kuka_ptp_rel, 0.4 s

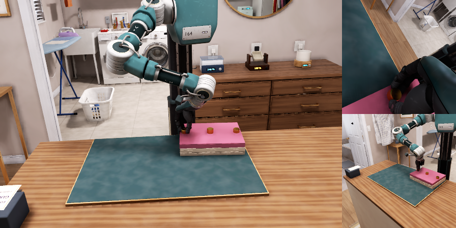R joints 65 36 -97 97 92 -99 -136, 362 -133 963, -1 -1 -100, -94 -34 1, 16, tips 14 28 124, 24 60 125, 7 58 125, -10 43 56, -22 41 51. Torso joints 885. Base. Camera 1406 -462 1495, -89 24 -39, 27 96 -4

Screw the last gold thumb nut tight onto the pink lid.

PTP_REL {A1 -5.22, A2 11.29, A3 7.48, A4 1.23, A5 10.42, A6 18.94, A7 28.73}
GRIP(1.0)
SET_thumb({thumb_x 0.4, thumb_y 5.2, thumb_z -2.1})
SET_index({index_x -0.1, index_y -2.7, index_z -1.0})
SET_middle({middle_x -1.0, middle_y -3.3, middle_z -1.9})
SET_torso({t1 -1.3})
